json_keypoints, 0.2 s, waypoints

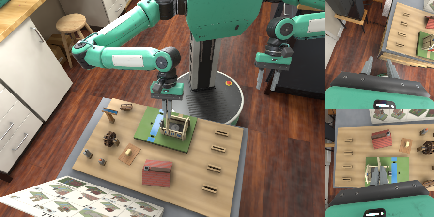R 549 -310 179, 43 -12 -90, -27 -96 0, 4. L 494 77 187, 50 -19 -85, -34 -94 0, 40. Camera 987 -314 848, -57 -1 -82, 11 99 -9
{"right": {"points": [498.0, -295.7, 287.0, 552.3, -298.6, 179.4, 545.8, -321.6, 179.4]}, "left": {"points": [433.7, 99.3, 287.9, 483.6, 48.8, 186.6, 504.1, 105.4, 186.4]}}

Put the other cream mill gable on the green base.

{"right": {"points": [470.9, -301.7, 270.1, 522.1, -316.2, 162.1, 513.5, -334.3, 162.2]}, "left": {"points": [433.9, 100.1, 287.9, 483.6, 49.4, 186.5, 504.4, 105.8, 186.3]}}
